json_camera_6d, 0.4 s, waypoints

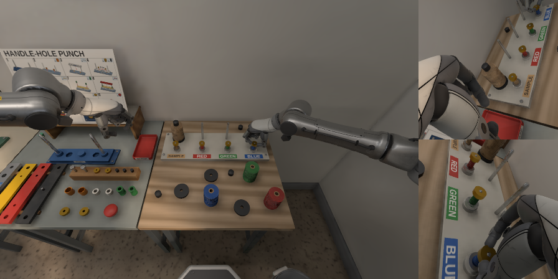R 197 20 772, 0 67 74, -88 -36 32, 9, tips 17 32 122, 20 66 123, 7 47 71, -11 44 63. L -299 -25 592, 0 67 74, -71 53 -47, 12, tips 16 -31 122, 18 -71 123, 7 -47 80, -11 -43 71. Base. Head 0 48. Camera 648, 0 -67 -74
{"right": {"position": [0.197, 0.020, 0.772], "rotation": [-0.481, 0.653, -0.585, -0.877, -0.356, 0.323], "gripper": 0.009, "thumb": [0.017, 0.032, 0.122], "index": [0.020, 0.066, 0.123], "middle": [0.007, 0.047, 0.071], "ring": [-0.011, 0.044, 0.063]}, "left": {"position": [-0.299, -0.025, 0.592], "rotation": [0.705, 0.526, -0.475, -0.709, 0.527, -0.469], "gripper": 0.012, "thumb": [0.016, -0.031, 0.122], "index": [0.018, -0.071, 0.123], "middle": [0.007, -0.047, 0.080], "ring": [-0.011, -0.043, 0.071]}, "base": [0.000, 0.000, 0.000], "head": [-0.002, 0.837]}

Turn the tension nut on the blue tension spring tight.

{"right": {"position": [0.197, 0.020, 0.772], "rotation": [-0.649, 0.566, -0.509, -0.761, -0.479, 0.437], "gripper": 0.000, "thumb": [0.020, 0.056, 0.112], "index": [0.023, 0.043, 0.110], "middle": [0.007, 0.048, 0.068], "ring": [-0.011, 0.047, 0.060]}, "left": {"position": [-0.299, -0.025, 0.592], "rotation": [0.705, 0.526, -0.475, -0.709, 0.527, -0.469], "gripper": 0.013, "thumb": [0.016, -0.031, 0.122], "index": [0.018, -0.071, 0.123], "middle": [0.006, -0.047, 0.080], "ring": [-0.011, -0.043, 0.071]}, "base": [0.000, 0.000, 0.000], "head": [-0.002, 0.837]}
